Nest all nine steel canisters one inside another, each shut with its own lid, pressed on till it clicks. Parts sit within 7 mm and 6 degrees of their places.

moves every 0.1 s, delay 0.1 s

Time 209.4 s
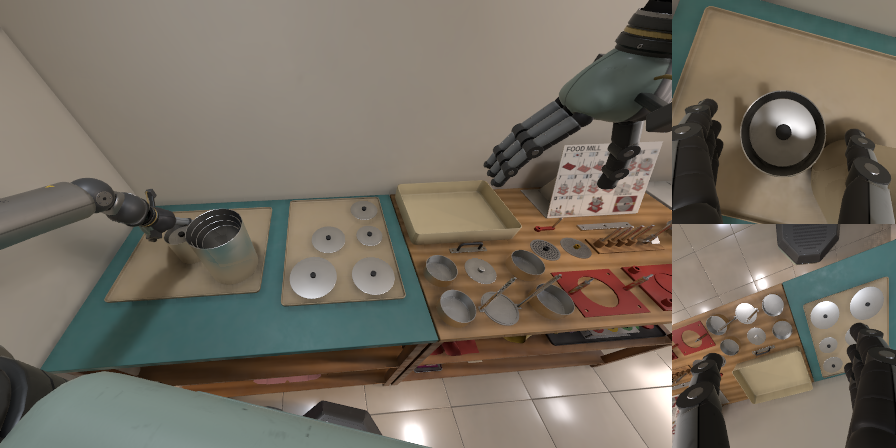C548 R578553321500600500402500519126t500425645i523574647m500574647r477574647e601483249 L365652383488587548597500525126t500575645i523426647m500427647r477426647e363558280

L501462499t500491500i500509500m500509500r500509500
L501454498t500490499i500510499m500510499r500510499
L507457500499500500500t500491499i500510499m500510499r500510499
L517468502496500500500t500493500i500510500m500510500r500510500
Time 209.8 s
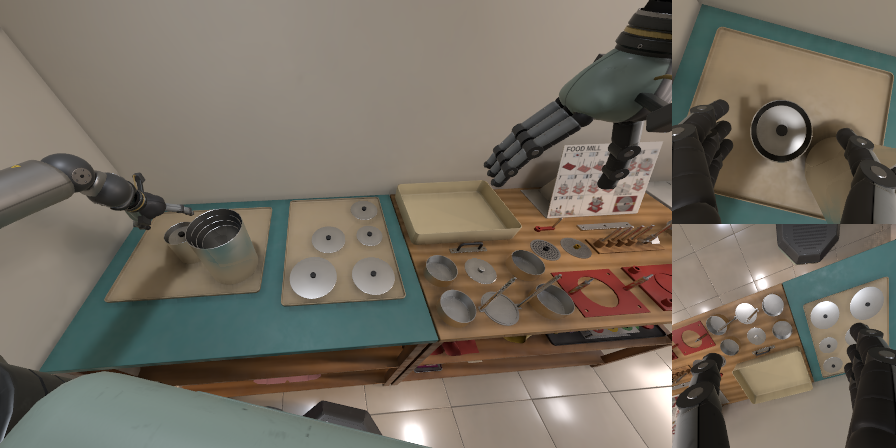C548 R578553321500600500402500519126t500425645i523574647m500574647r477574647e601483249 L365636383488587549597500525108t500564645i523439647m500439647r477439647e361555277

Re499501503 L530480505494500499500t500494500i500510500m500510500r500510500e510490524
L542487507492500498500t500494500i500511500m500511500r500511500
L549491507490500498500t500493499i500511500m500511500r500511500
L550495506489501498500t500492499i500511500m500511500r500511500
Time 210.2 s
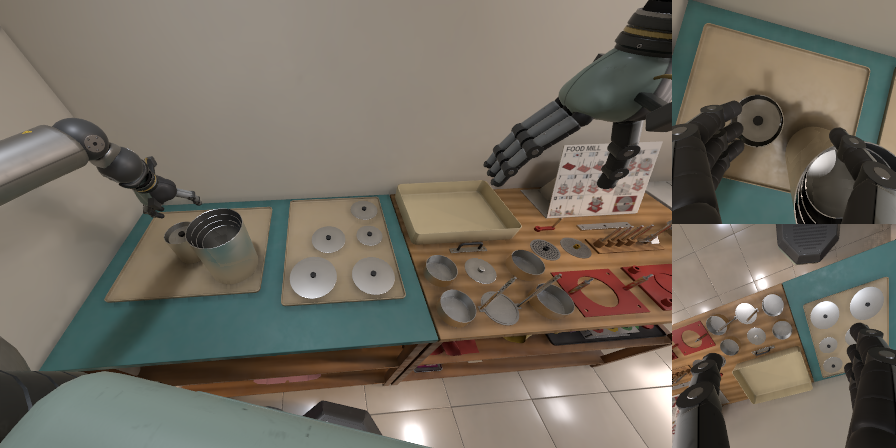C548 R578553321500600500402500519126t500425645i523574647m500574647r477574647e601483249 L379628386490591540597500525088t500557645i523451647m500451647r477451646e365551285

L543495505491501497500t500491500i500511500m500511500r500512500
L533497503494500498500t500491500i500512500m500512500r500512500
L526499502495500499500t500490500i500512500m500512500r500512500
L525499502495500499500t500490500i500512500m500512500r500512500
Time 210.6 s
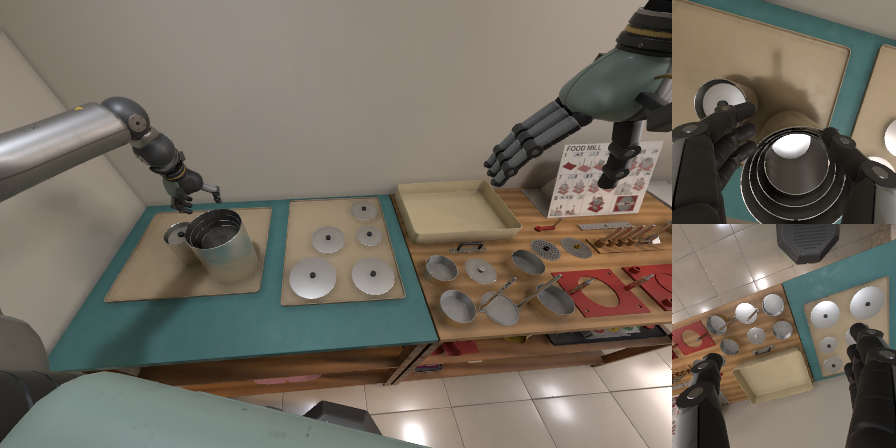C548 R577553321500600500402500519126t500425645i523574647m500574647r477574647e601483249 L396627388493595529597500524065t500548645i523465647m500465647r477465647e373549298

L531500504494500498500t500490500i500511500m500511500r500511500e523493524
L541501506492501498500t500490500i500505500m500505500r500505500e533486531
L550500507490501498500t500489500i500504500m500504500r500504500e543480535
L553500507490501498500t500488500r500502500e549481535
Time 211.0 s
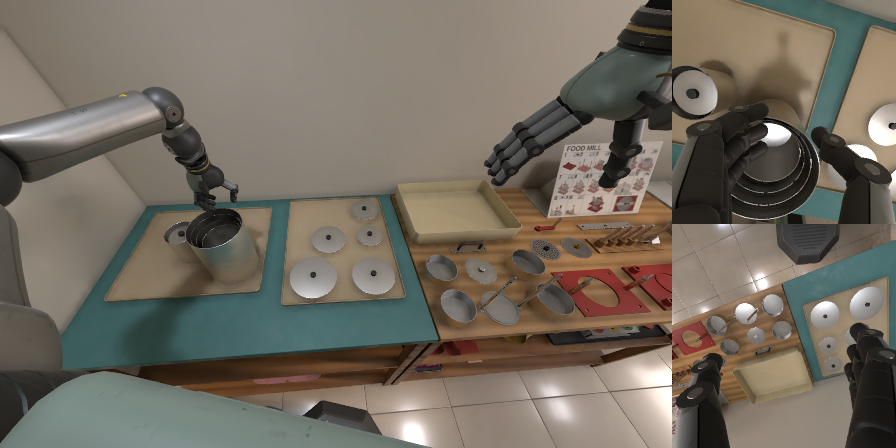C548 R577552321500600500402500519126t500425645i523574647m500574647r477574647e601483249 L412627390496598518597500524043t500536645i523476647m500476647r477476647e384545309

L550501506490500498500t500498500e552484531
L549501506490500497500t500490497i500506498m500506498r500506498e555493529
L547500506492500498500t500497500i500501500m500501500r500500501e554501525
L543501504495501499500t500495500i500499500m500499500r500499500e546502518
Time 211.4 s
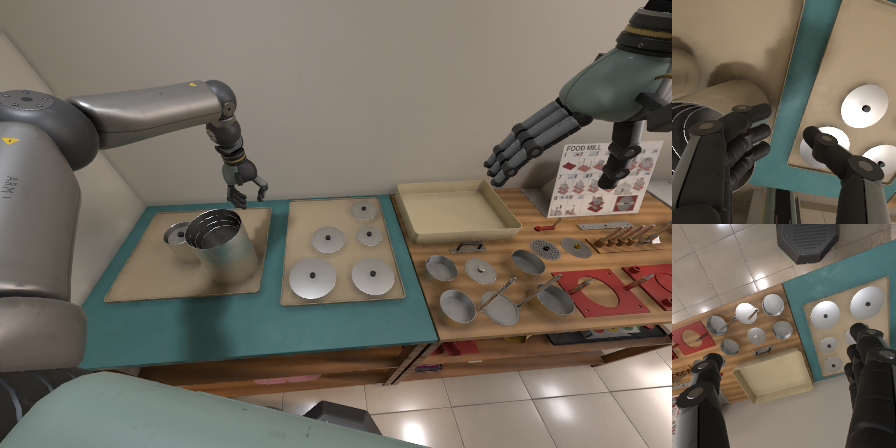C548 R577553321500600500402500519126t500425645i523574647m500574647r477574647e601483249 L433628393499600504597500524030t500527644i523480646m500480646r477480646e405538322

L535502502498501499500t500495499i500501500m500501500r500501500e536502513
L520505500t500487496i500506498m500506498r500506498e523502508
L508506499500500500500t500499500i500499500m500499500r500499500
hold
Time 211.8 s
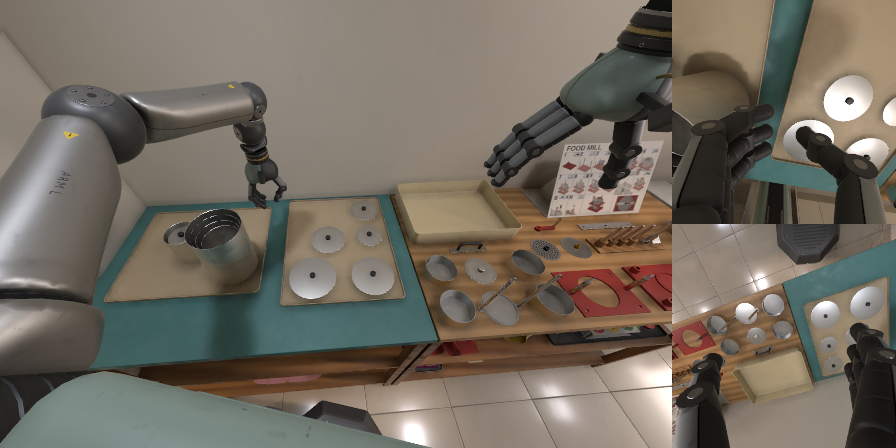C548 R577553321500600500402500519126t500425645i523574647m500574647r477574647e600483248 L446630395500600500597500523020t500519643i523482645m500482645r477482645e419539327

Lt500505502
hold
hold
hold
hold
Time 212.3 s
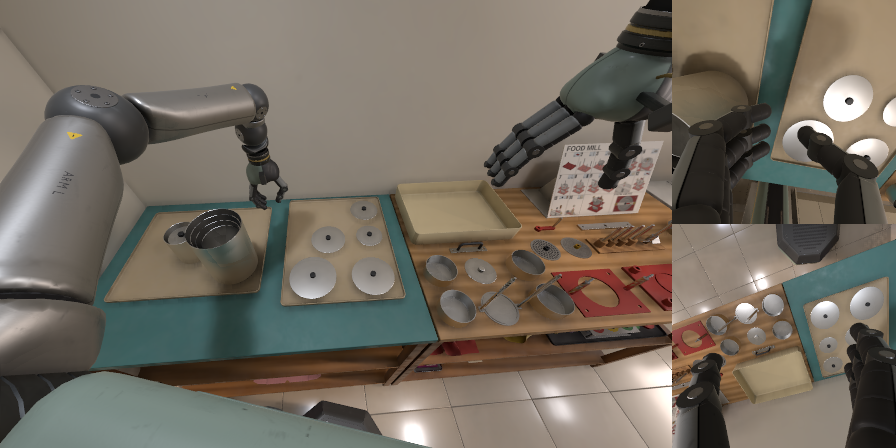C548 R577553321500600500402500519126t500425645i523574647m500574647r477574647e601483248 L446630395500600500597500523028t500523645i523478646m500478646r477478646e420539328

L499500498
hold
hold
hold
